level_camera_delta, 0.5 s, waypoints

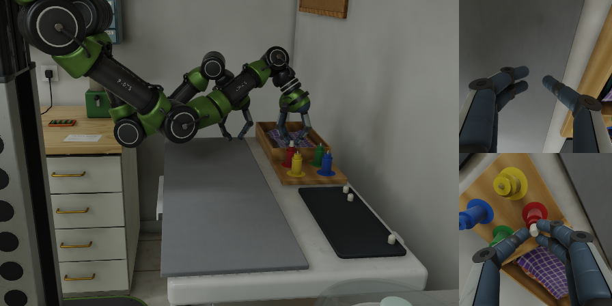R 196 411 1281, 0 100 0, -92 0 39, 8, tips 0 -17 146, 12 10 147, -12 7 147. L 26 433 1380, 0 100 0, 99 0 13, 19, tips 0 18 145, 12 -17 146, -12 -17 146. Base. Camera 513, 1 34 94, 100 -2 0

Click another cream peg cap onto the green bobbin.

R500500500500500500506t500501499i500505500m500508500 L500500500500500500501t500500500i500500500m500500500 B500500500
